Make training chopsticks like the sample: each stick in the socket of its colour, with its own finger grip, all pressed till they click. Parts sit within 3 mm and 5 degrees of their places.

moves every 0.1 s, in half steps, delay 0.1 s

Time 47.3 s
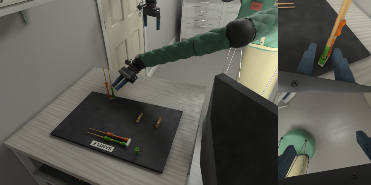C537 R519601566500600500435500576110e569483665 L462647459428543446440500580031e606569433

L561504430507496493500e528492439
L561504411507492493500e531490439
L559502400506490492500
L556502398506488492500
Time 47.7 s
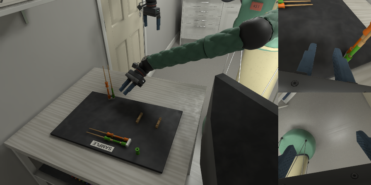C537 R519601566500600500435500576110e569483665 L474648444432549446438500578031e614565418

L552502396507488493500e535500447
L547500392507486493500
L545498393507484493500
L545498393506484494500
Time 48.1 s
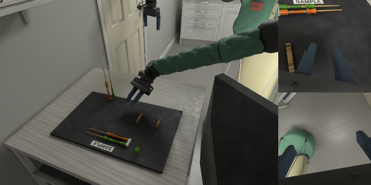C537 R519601566500600500435500576110e570484665 L484649423440555442431500572031e623563405

L542498389506484494500e527502467
L541498388506484494500
L538496393506484494500
L538500393506484494500
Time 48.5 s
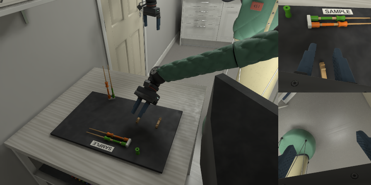C537 R519601566500600500435500576110e570484665 L492649400449560439423500564031e631562395

L530498405505486496500
L524500417504488498500e506512494
L517500435501492498500
L510500449501494498500
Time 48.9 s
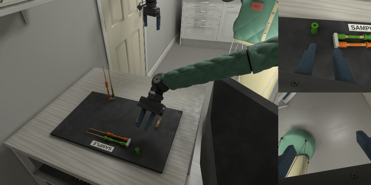C537 R519601566500600500435500576110e570484665 L497650381456564436417500556031e635562391

L505502467
L502502479
hold
hold
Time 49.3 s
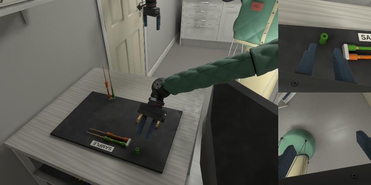C537 R519601566500600500435500576110e570484665 L498651375458564436416500555031e636563391

hold
L499502494
L494508487
L490516479
